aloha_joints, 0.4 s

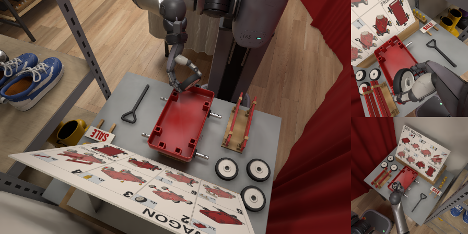R joints 133 89 69 130 94 73 -45, 436 -197 176, 40 77 -50, 35 -63 -69, 65, tips 13 1 105, 18 78 106, 4 78 105, -10 74 102. Torso joints 649. Base. Camera 846 -149 653, -50 -11 -86, -21 98 0
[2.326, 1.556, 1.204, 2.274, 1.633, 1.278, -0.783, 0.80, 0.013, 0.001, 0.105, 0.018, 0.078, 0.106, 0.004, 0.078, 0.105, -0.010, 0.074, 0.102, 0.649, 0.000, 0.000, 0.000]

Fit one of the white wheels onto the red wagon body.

[2.330, 1.831, 1.165, 2.197, 1.738, 1.106, -1.414, 0.62, 0.013, 0.028, 0.103, 0.017, 0.062, 0.105, 0.004, 0.070, 0.104, -0.010, 0.071, 0.102, 0.649, 0.000, 0.000, 0.000]
